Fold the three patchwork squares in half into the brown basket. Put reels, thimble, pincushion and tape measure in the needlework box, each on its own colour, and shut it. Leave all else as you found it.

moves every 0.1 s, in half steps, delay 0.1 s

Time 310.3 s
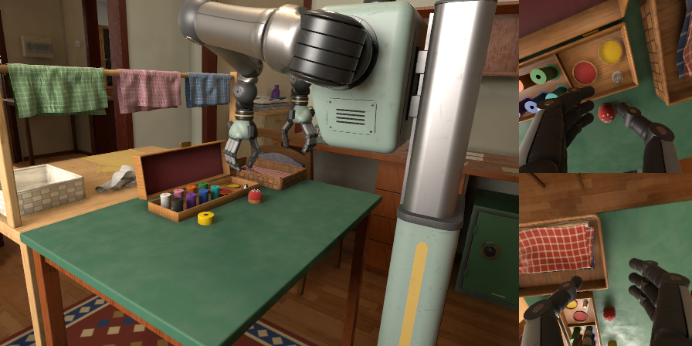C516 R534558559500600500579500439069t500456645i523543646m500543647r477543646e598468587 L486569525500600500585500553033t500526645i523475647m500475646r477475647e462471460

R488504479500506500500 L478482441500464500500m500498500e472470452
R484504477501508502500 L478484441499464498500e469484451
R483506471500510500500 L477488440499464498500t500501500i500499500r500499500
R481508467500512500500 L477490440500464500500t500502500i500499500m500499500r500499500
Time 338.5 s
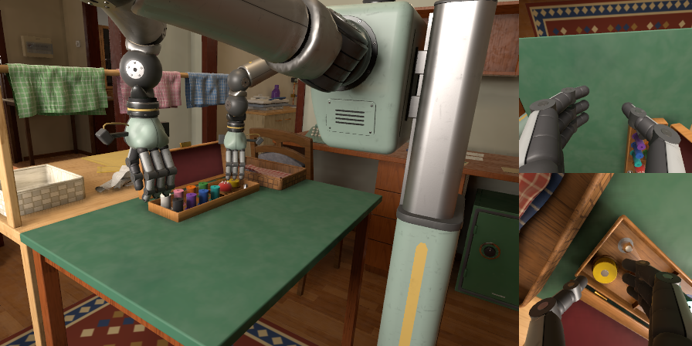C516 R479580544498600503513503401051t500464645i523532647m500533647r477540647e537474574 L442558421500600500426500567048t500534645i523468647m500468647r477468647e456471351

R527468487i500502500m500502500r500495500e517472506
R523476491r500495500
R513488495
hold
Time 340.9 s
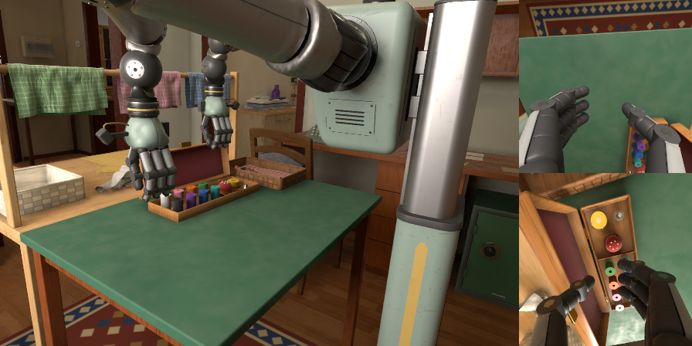C516 R463551527500600500570500428032t500476644i523526647m500526646r477525646e527455557 L442558421500600500426500567048t500534645i523468647m500468647r477468647e456471352

hold
hold
Rt500499501
R505504501
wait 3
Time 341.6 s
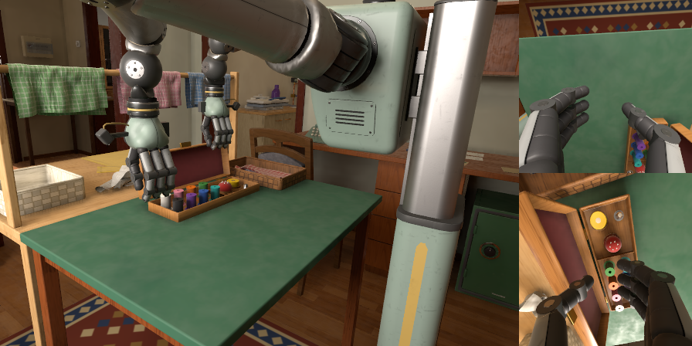C516 R463552527500600500569500428034t500473645i523525647m500525646r477525646e527456557 L442558421500600500426500567048t500534645i523468647m500468647r477468647e456471352

R492490498500494500500t500501499
R481478495499488498500t500502500i500498500m500499500r500499500
R469470495499486498500i500499500m500500501
R459470496498484497500t500505499i500498500m500499500r500498500
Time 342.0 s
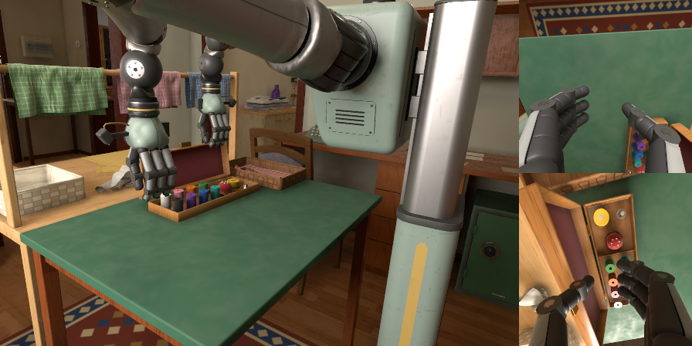C516 R460549526501600499573499432033t500474645i523525647m500525646r477525646e526454555 L442558421500600500426500567048t500534645i523468647m500468647r477468647e456471352

R447476501497486495500t500501500i500498500m500498500
R441486506496490493500t500502500
R442496511496492493500t500505499i500497500m500497500r500498500
R443498512494494494500t500500501i500499500m500498500r500499500
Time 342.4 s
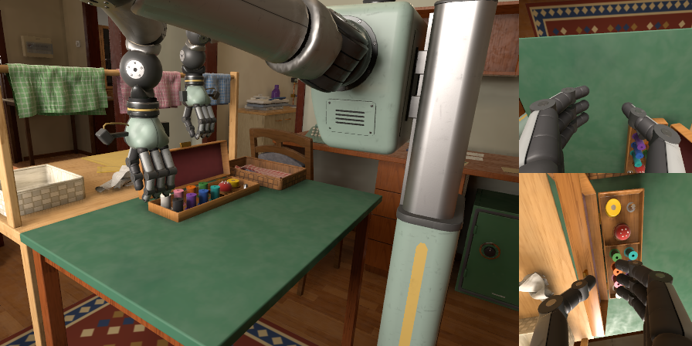C516 R446544527507600496580492440028t500477645i523522646m500523646r477523646e515455540 L442558421500600500426500567048t500534645i523468647m500468647r477468647e456471352

R456502512493498492500t500499500
R468504509494500494500
R483506507495500496500
R494506506496500498500
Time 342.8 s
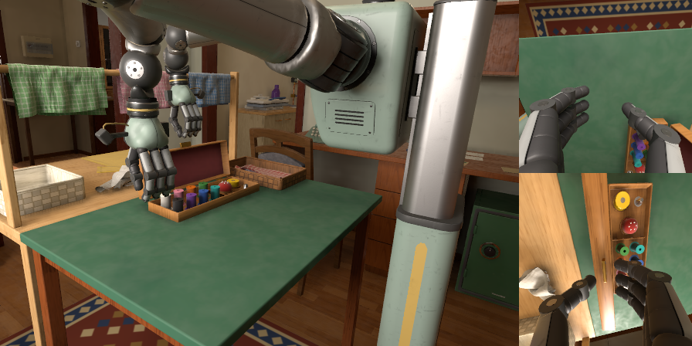C516 R438544529512599492580486441027t500477645i523522646m500522646r477522646e508461528 L442558421500600500426500567048t500534645i523468647m500468647r477468647e456471352

R500506504
hold
hold
hold
hold
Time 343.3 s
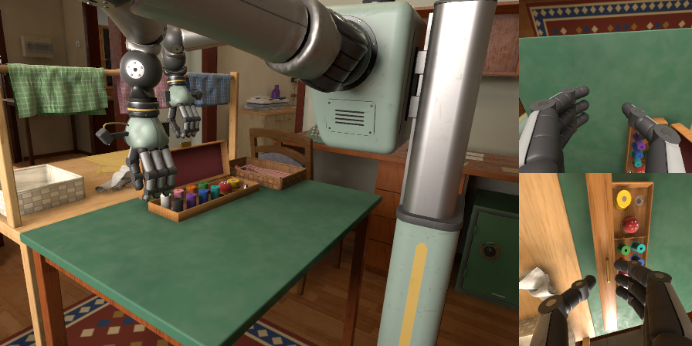C516 R437545529513599491580485441028t500477645i523522646m500522646r477522646e505464524 L442558421500600500426500567048t500534645i523468647m500468647r477468647e456471352

hold
R507502500
hold
R506500499
R506500499
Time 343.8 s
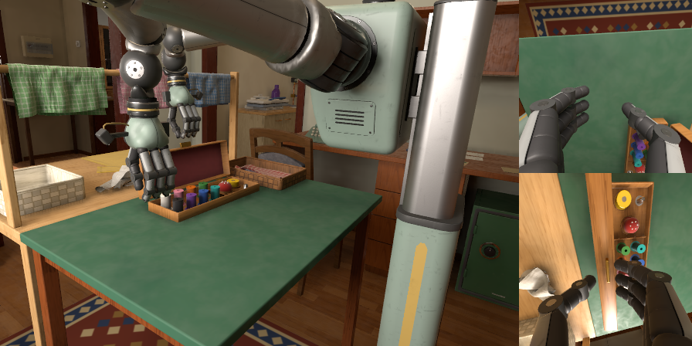C516 R438545529512599491580485441028t500477645i523522646m500522646r477522646e506464525 L442558421500600500426500567048t500534645i523468647m500468647r477468647e456471352

hold
Rt500501500m500499500r500499500
R506506499t500503500i500499500
R508512498499500498500t500501500
R510516497t500501500
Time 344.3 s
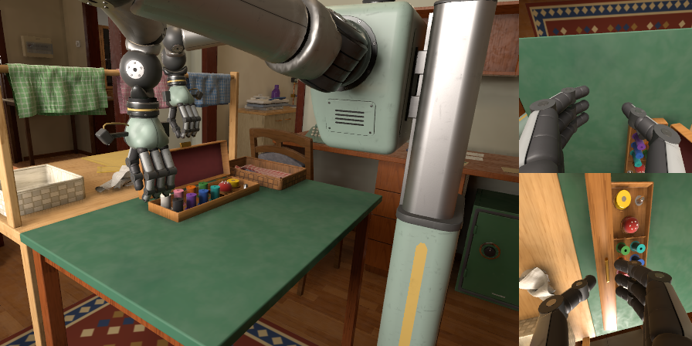C516 R438545529512599491580485441026t500477645i523522646m500521646r477522646e506463525 L442558421500600500426500567048t500534645i523468647m500468647r477468647e456471352

R510518497497500499500t500504499i500498500m500498500r500498500
R510518497t500502500i500498500
R510516497i500499500m500499500r500499500
R508516498t500504499i500497500m500498500r500498500
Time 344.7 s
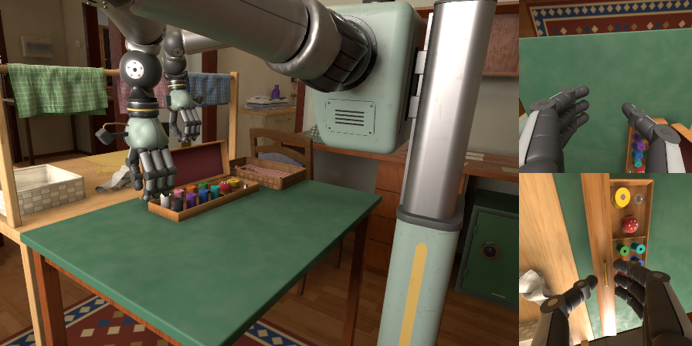C516 R439548528514599490579483442022t500480644i523520646m500520646r477520646e506465526 L442558421500600500426500567048t500534645i523468647m500468647r477468647e456471352

R508514498t500502500m500498500
R506512499t500501500i500499500m500499500r500500501
R507510500t500503500i500498500m500498500r500498500
R507510500t500501501
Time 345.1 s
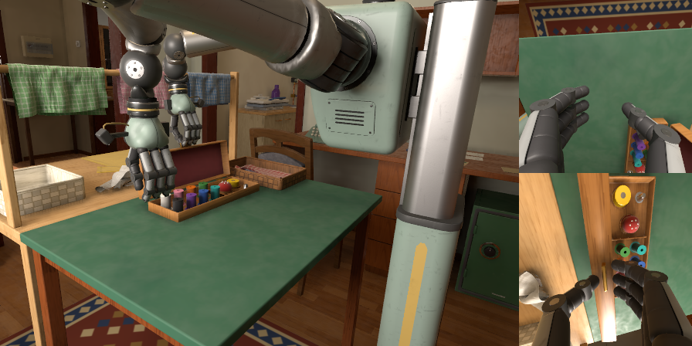C516 R439551528514599490579483442019t500482644i523517646m500518646r477519647e506466528 L442558421500600500426500567048t500534645i523468647m500468647r477468647e456471352

Rt500501500i500499500m500499500
R504504500t500504499i500497499m500498499r500497499
Rt500507498i500496499m500496499r500495499
R506504499t500506498r500496499
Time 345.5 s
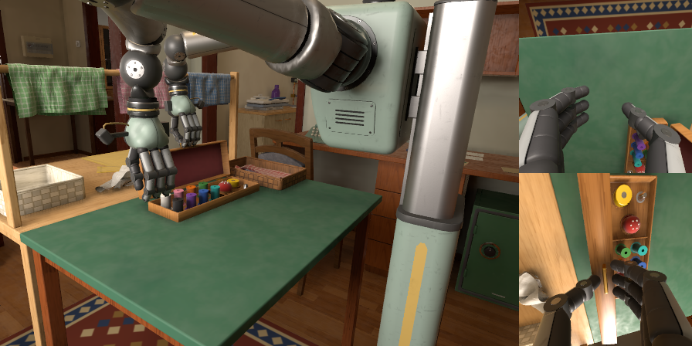C516 R439552528513599490579483442015t500484644i523516646m500517646r477517646e506467528 L442558421500600500426500567048t500534645i523468647m500468647r477468647e456471352

Rt500496502i500500501m500500501r500501501
Rt500496502r500502501
Rt500498501m500502501r500501500
Rt500502500i500498499m500499500r500498500
Rt500503499i500497499r500497499
Ri500497499
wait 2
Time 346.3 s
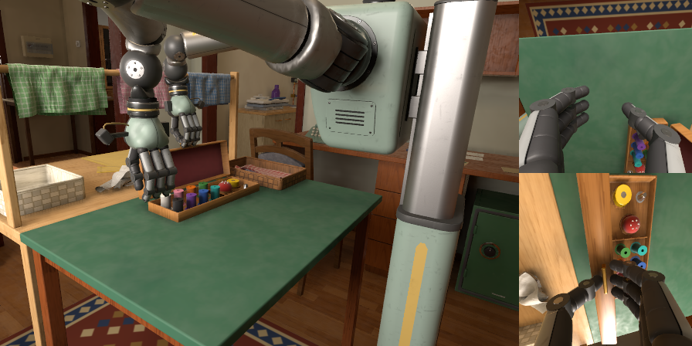C516 R439552528514599490579483442009t500487644i523515647m500514646r477515646e506467528 L442558421500600500426500567048t500534645i523468647m500468647r477468647e456471352

hold
R504504500499500498500
R504506500
R508506498m500499500
R511504496501500502500t500502500
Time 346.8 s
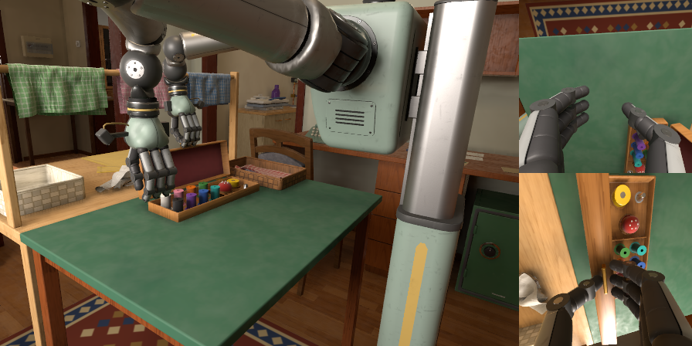C516 R439552528514598489579482442008t500488643i523515647m500514646r477515646e505467527 L442558421500600500426500567048t500534645i523468647m500468647r477468647e456471352

R515504494502500503500
R517504493503500505500
R520504491505500504500r500499500
R519504489505500504500i500497499
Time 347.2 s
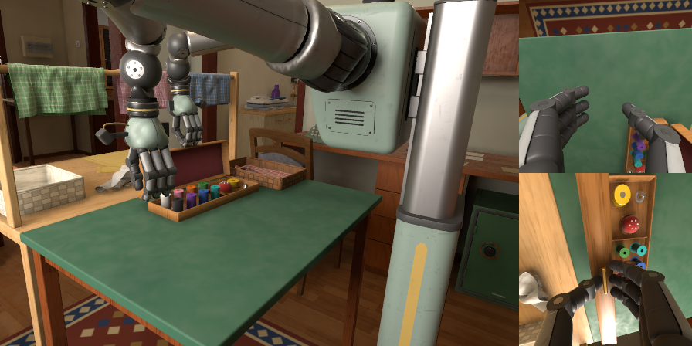C516 R441552527511599491580486441007t500488644i523515647m500513646r477513646e508465532 L442558421500600500426500567048t500534645i523468647m500468647r477468647e456471352

R519504489503500505500
R519504489504500507500t500502499r500499500
R519506489506500506500t500502500m500499500
R519506489506500506500
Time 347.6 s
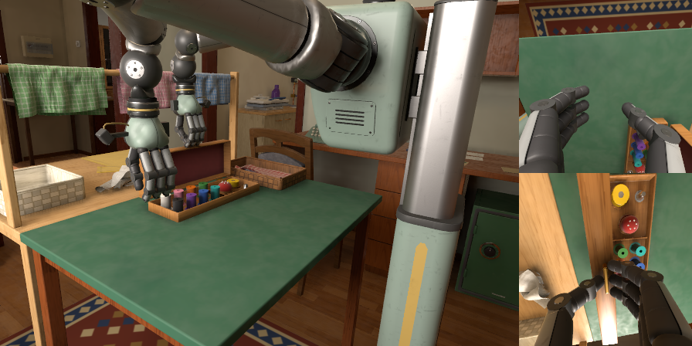C516 R444551525506600496580493441005t500490643i523512646m500513646r477512646e512461539 L442558421500600500426500567048t500534645i523468647m500468647r477468647e456471352

R516504491504500507500
R513506495t500501500i500499500
R510506497501498502500r500499500
hold
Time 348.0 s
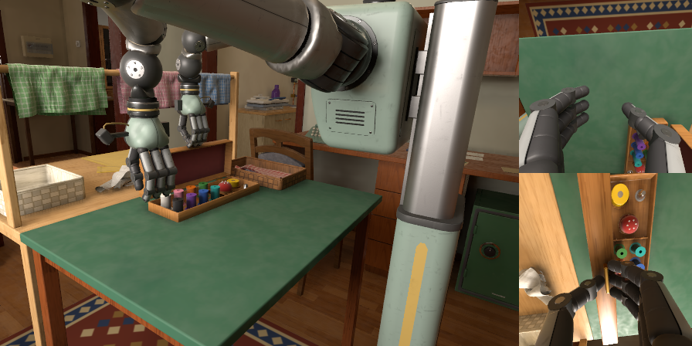C516 R446551523502600498580497441005t500490643i523512646m500513646r477512646e514459543 L442558421500600500426500567048t500534645i523468647m500468647r477468647e456471352

Ri500498500
Rm500499500
hold
R506506499t500501500
R508504498501500502500
R511502496502500503500
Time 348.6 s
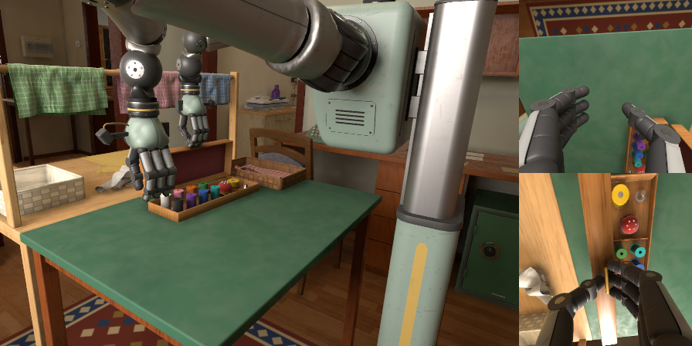C516 R446551523502600499581498441004t500490643i523512646m500512646r477512646e515459543 L442558421500600500426500567048t500534645i523468647m500468647r477468647e456471352

R517502493503500505500r500499500
R520502491507500508500
R523502487509500511500
R526504485511500515500t500502500m500499500
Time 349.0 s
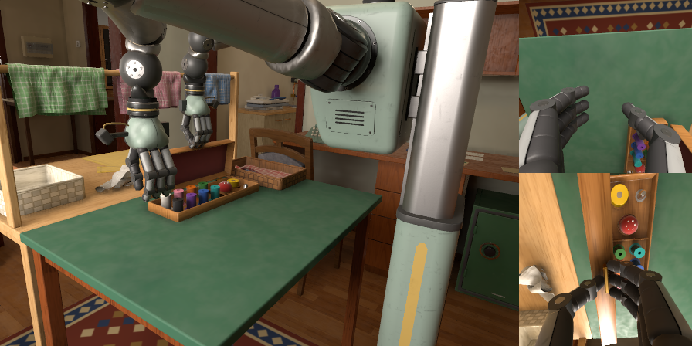C516 R448551521497600503581505441004t500490643i523511646m500512646r477511646e517458546 L442558421500600500426500567048t500534645i523468647m500468647r477468647e456471352

R528504481510500517500
R528506481510500517500i500498499
R528508481513500518500
R528508484515500519500t500501500i500499499
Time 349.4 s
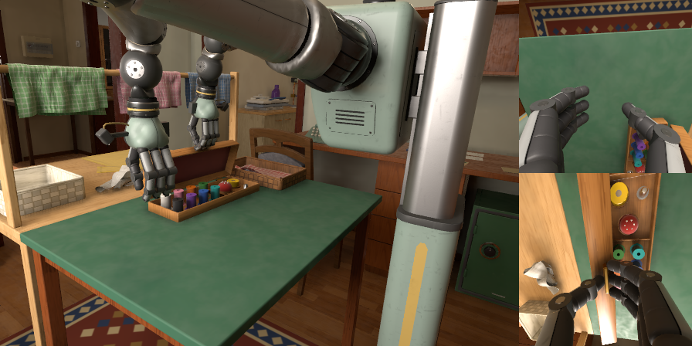C516 R453551518484598511579520442004t500490643i523511646m500512646r477511646e521456550 L442558421500600500426500567048t500534645i523468647m500468647r477468647e456471352

R528510484513500518500t500500501i500499500
R526510485512500516500t500499500m500501500r500501500
R524512486512500516500t500499500i500500501
R519510489510500513500t500499500
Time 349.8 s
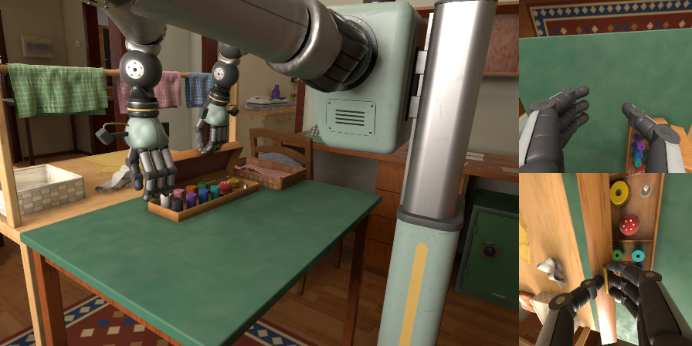C516 R458553514471593521575536445005t500489644i523511646m500512646r477512646e521454550 L442558421500600500426500567048t500534645i523468647m500468647r477468647e456471352

R514508492507500508500
Ri500500499
R504504500501500502500
hold
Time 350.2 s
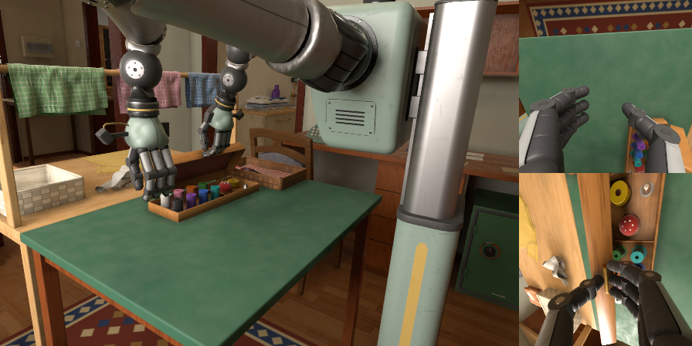C516 R460554513466591525573542447006t500489644i523512647m500513646r477512646e520454548 L442558421500600500426500567048t500534645i523468647m500468647r477468647e456471352

Rt500501500i500499500m500499500r500499500
R503502501t500502500
R506504499502500503500t500501500
R509504495505500509500t500497500i500501500m500501500r500501500
R510506494509500511500t500492501i500505500m500505501r500505501
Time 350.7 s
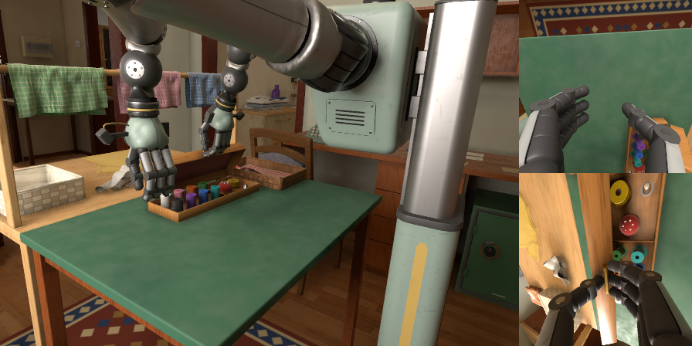C516 R461554512464590526572544447005t500489644i523511647m500512646r477512646e519454547 L442558421500600500426500567048t500534645i523468647m500468647r477468647e456471352

R512508493511500515500t500496501i500502500m500502501r500502501e486490471
R512506493511500515500t500494500i500504500m500504500r500504500e486484464
R510506494510500513500t500497501i500502500m500501500r500502500e487484461
R510506494509500511500t500495500i500505500m500505500r500505500e489484460
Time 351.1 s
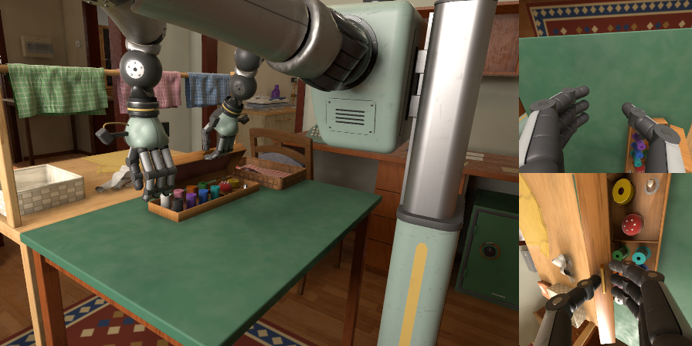C516 R462555511456584532568554450013t500484645i523514646m500515647r477515647e517452542 L442558421500600500426500567048t500534645i523468647m500468647r477468647e456471352

R511508496507502512500t500498500i500502500m500502500r500502500e490486462
R511508496506500510500t500496500i500504500m500504500r500504500e489494465
R511508496506500506500t500499500i500501500m500501500r500501500
R510510494505500504500t500496500i500504500m500504500r500504500
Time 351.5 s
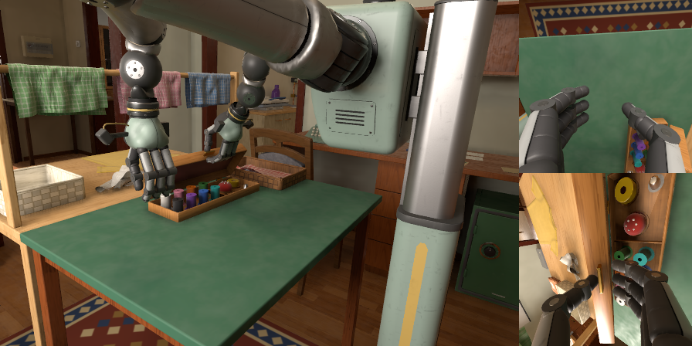C516 R464556510450578537563562454021t500480645i523518647m500518647r477518647e514450533 L442558421500600500426500567048t500534645i523468647m500468647r477468647e456471352

R511512496503500505500t500499500i500502500m500502500r500501500
R510510497t500496500i500505500m500505500r500504500
R508508498501500502500t500493500i500507500m500507500r500507500
Rt500490500i500509500m500509500r500510500
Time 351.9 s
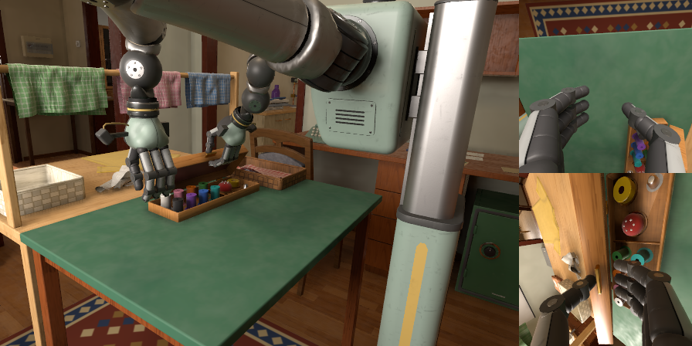C516 R465558509447576538561565455027t500477645i523522647m500522647r477521647e512451530 L442558421500600500426500567048t500534645i523468647m500468647r477468647e456471352

Ri500507500
hold
hold
hold
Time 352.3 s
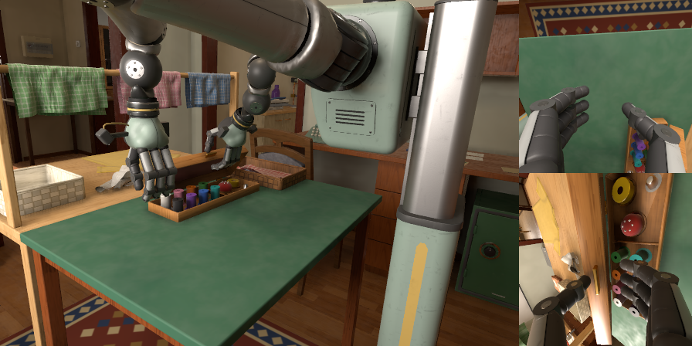C516 R465558509447576539561565455045t500468645i523530647m500530647r477531647e512451529 L442558421500600500426500567048t500534645i523468647m500468647r477468647e456471352

hold
hold
R500500500
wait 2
R503502501
hold
R501500502t500499500i500501500m500501500r500501500
R498494504499500498500
